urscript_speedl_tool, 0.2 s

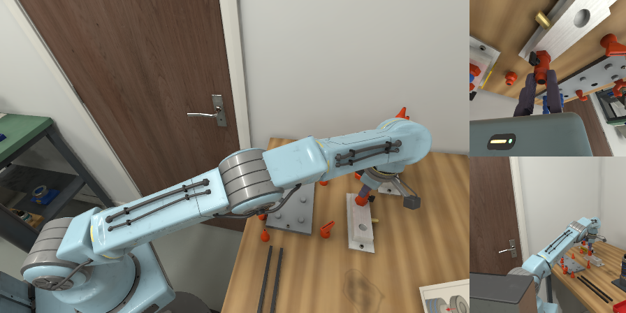R 280 541 391, -8 99 10, -77 0 -64, 18. Camera 633, -8 69 72, 99 12 0

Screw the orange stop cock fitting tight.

speedl(in_tool([-0.012, 0.000, 0.003, 0.13, 0.00, 1.01]), a=5)
rq_move(255)
